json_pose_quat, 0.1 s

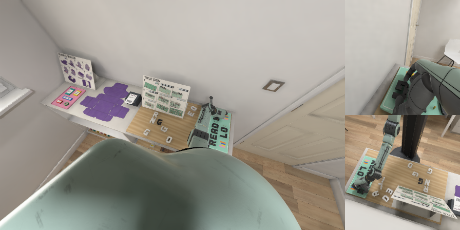R 792 102 46, 47 19 -86, 36 -93 0, 30, tips 21 22 132, 22 89 132, 8 54 76, -13 51 68. Base. Head 41 58. Camera 82 45 937, 40 34 -85, 65 -76 0
{"arm": {"position": [0.792, 0.102, 0.046], "rotation": [0.050, -0.949, -0.178, -0.256], "gripper": 0.030, "thumb": [0.021, 0.022, 0.132], "index": [0.022, 0.089, 0.132], "middle": [0.008, 0.054, 0.076], "ring": [-0.013, 0.051, 0.068]}, "base": [0.000, 0.000, 0.000], "head": [0.708, 1.018]}

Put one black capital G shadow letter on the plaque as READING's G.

{"arm": {"position": [0.792, 0.102, 0.043], "gripper": 0.015, "thumb": [0.022, 0.032, 0.129], "index": [0.023, 0.080, 0.129], "middle": [0.008, 0.054, 0.077], "ring": [-0.013, 0.051, 0.067]}}
